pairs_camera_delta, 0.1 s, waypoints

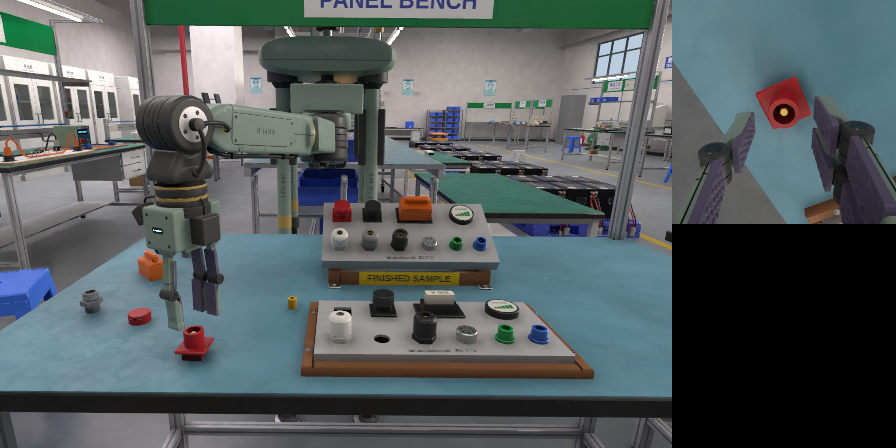R -198 115 576, -1 97 25, 45 -22 86, 44. Base. Camera 336, 1 -97 -26

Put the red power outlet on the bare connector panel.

position x=+0 y=+20 z=+5 rotation rx=+0.3 ry=+0.5 rz=+0.0 | base forward=+0 left=+0 turn_left=+0.0
